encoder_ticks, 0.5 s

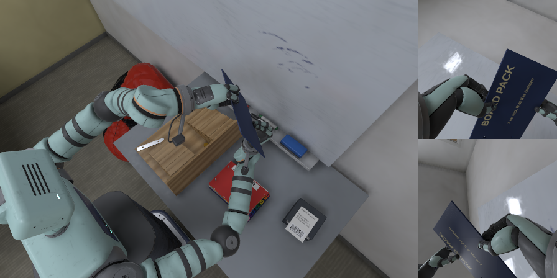R joints 68 32 -44 63 -84 -91 -47, 604 -182 1255, -31 33 89, 74 -51 44, 0, tips 14 34 104, 18 43 105, 7 43 104. L joints 118 15 -37 68 63 -97 61, 566 -136 1370, 63 -8 -78, -66 47 -59, 0, tips 13 -33 104, 18 -44 105, 3 -44 105. Torso joints 230. Base. Camera 308 -381 1872, 26 37 -89, 73 -68 -8
2817,2417,1552,2770,1089,1013,1517,0,14,34,104,18,43,105,7,43,104,3388,2221,1627,2819,2766,949,2747,0,13,-33,104,18,-44,105,3,-44,105,230,0,0,2048

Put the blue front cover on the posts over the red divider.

2815,2416,1552,2773,1089,1012,1515,0,17,63,88,15,23,94,5,34,99,3389,2221,1627,2819,2766,949,2747,0,12,-38,102,18,-42,104,3,-41,104,230,0,0,2048
